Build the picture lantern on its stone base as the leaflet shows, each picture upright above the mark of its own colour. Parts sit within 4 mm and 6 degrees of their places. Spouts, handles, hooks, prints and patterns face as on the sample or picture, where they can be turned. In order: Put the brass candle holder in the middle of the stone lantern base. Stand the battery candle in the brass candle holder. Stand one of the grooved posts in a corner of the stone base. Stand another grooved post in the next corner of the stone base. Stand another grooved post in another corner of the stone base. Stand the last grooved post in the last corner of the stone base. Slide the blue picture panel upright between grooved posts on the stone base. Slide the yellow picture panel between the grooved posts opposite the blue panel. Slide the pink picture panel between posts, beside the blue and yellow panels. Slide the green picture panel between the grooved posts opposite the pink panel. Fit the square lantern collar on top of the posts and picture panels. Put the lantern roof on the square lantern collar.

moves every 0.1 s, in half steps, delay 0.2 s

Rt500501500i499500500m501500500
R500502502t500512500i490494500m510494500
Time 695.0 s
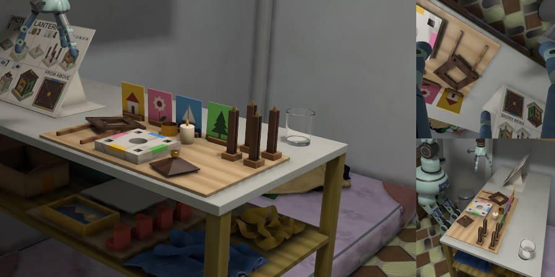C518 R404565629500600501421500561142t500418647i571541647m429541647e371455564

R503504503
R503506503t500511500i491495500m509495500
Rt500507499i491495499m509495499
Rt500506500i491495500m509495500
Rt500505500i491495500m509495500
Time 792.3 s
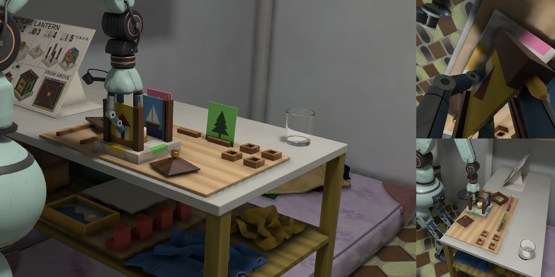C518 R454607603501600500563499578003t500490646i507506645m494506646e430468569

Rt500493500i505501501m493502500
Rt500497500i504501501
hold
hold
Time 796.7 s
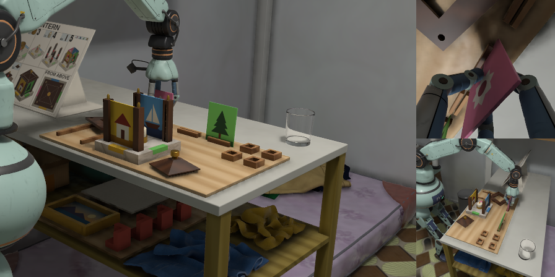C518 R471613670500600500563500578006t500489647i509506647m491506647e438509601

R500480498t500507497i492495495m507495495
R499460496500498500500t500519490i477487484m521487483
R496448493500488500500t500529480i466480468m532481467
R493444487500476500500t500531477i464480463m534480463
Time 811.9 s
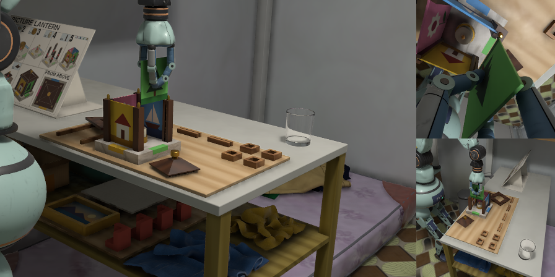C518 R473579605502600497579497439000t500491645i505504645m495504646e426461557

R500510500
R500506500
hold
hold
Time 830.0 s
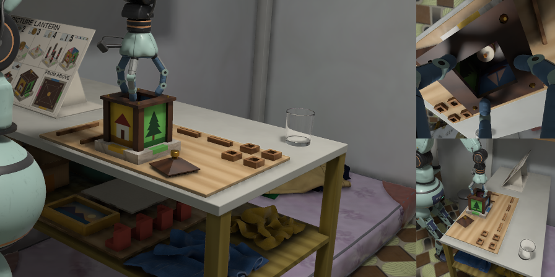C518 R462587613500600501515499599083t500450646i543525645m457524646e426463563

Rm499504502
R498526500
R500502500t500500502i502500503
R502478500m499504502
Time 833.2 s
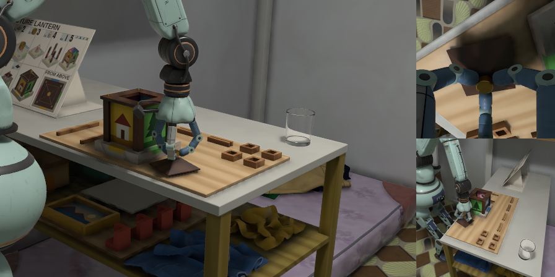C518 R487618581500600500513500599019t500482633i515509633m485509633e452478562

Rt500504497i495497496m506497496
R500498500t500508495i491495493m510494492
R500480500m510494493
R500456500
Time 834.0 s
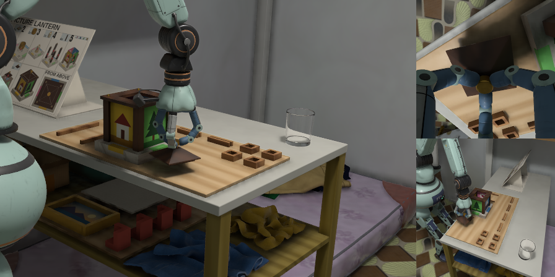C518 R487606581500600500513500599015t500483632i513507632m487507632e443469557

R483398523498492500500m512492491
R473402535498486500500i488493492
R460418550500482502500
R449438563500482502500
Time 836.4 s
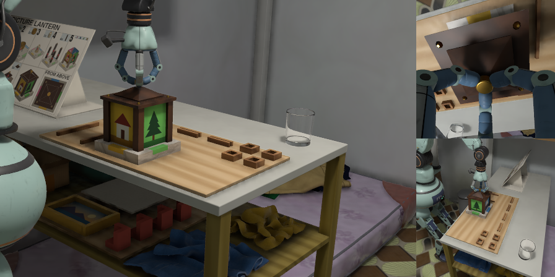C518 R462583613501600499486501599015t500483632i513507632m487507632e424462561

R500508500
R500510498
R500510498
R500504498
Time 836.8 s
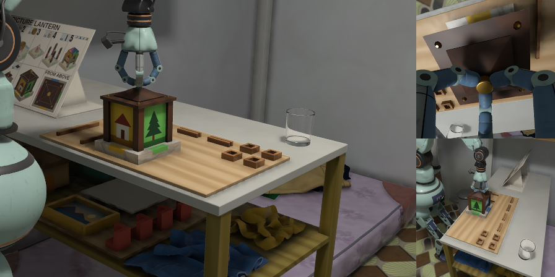C518 R462584613501600499486501599014t500483632i512507631m487507632e425462562

R500500500498500500500t500507496i492495494m509493494
R500498500t500502499i497498498m503498498
Rt500499500i501500500m499500500
Rt500497500i502501500m498502500
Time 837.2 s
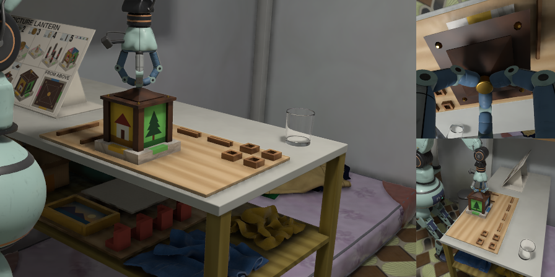C518 R462584613501600498486502599016t500483632i513507632m487507632e425463562

Rt500495500i504502500m496502500
Rt500493500i507504500m494504500
Rt500496500m494503500
Ri504502501
Rm499501501
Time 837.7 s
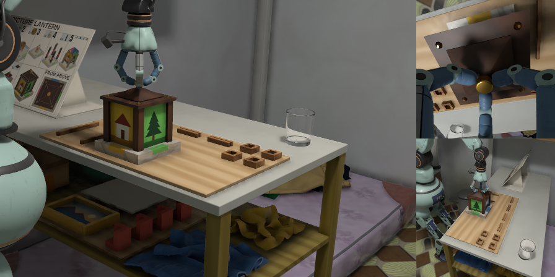C518 R462584613501600498486502599027t500477632i518510632m482510632e425462562

Rt500501501
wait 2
R500480498
R495456495
R477436481
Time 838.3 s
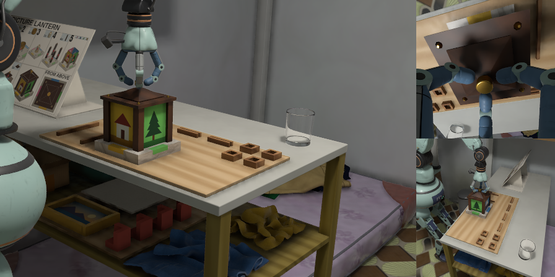C518 R462584613500600498486502599031t500477633i521511633m480512633e424462561

R456430463
R439438451
R434450446
R446464453
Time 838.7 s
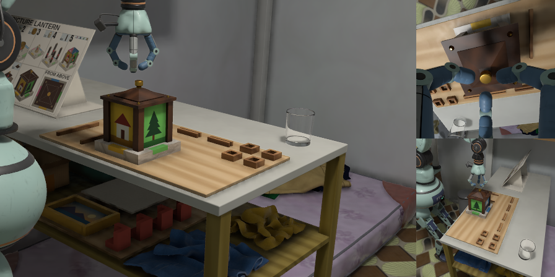C518 R455570608501600499486501599031t500477633i521511633m480512633e414455548

R462476468
R480488486
hold
hold
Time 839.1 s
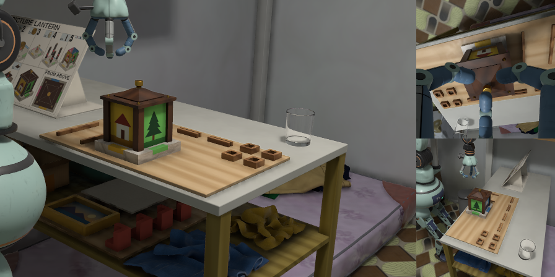C518 R445563599501600499486501599031t500477633i521511633m480512633e407452538

R502502500
hold
R500500500
hold
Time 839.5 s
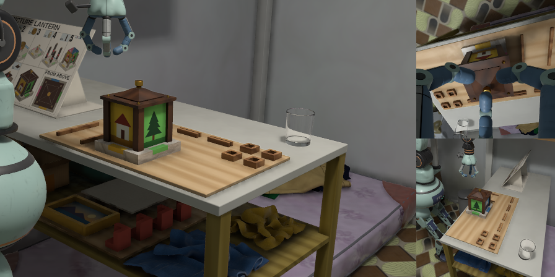C518 R445563599501600499486502599031t500477633i521511633m480512633e407452538

hold
hold
hold
hold
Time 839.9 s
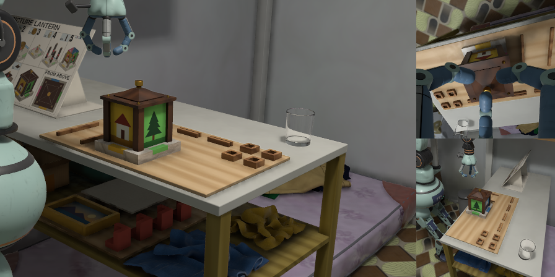C518 R445563599500600498486502599031t500477633i521511633m480512633e407452538

hold
hold
hold
hold
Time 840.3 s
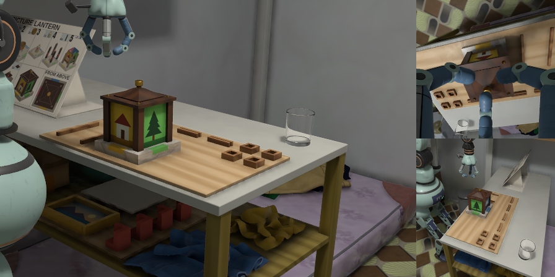C518 R445563599500600499486502599031t500477633i521511633m480512633e407452538

done
